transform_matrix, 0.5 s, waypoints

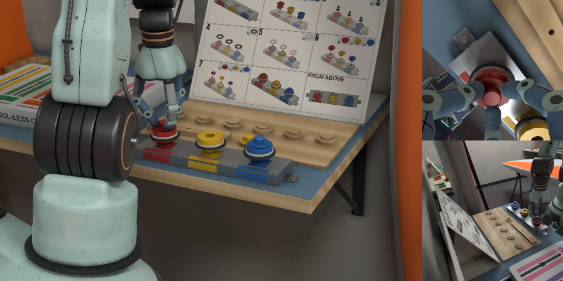R 279 200 926, 0 0 -100, 61 -79 0, 22, tips 0 -18 147, 17 10 147, -17 10 147. Camera -546 -739 1431, 65 64 -41, 69 -72 -4
matrix: 0.792 0.610 -0.001 0.279 0.610 -0.792 0.000 0.200 -0.001 -0.001 -1.000 0.926; gripper: 0.022; thumb: 0.000 -0.018 0.147; index: 0.017 0.010 0.147; middle: -0.017 0.010 0.147

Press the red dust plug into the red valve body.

matrix: 0.775 0.632 -0.002 0.289 0.632 -0.775 -0.002 0.192 -0.003 0.001 -1.000 0.950; gripper: 0.049; thumb: 0.000 -0.033 0.146; index: 0.029 0.016 0.147; middle: -0.029 0.016 0.147
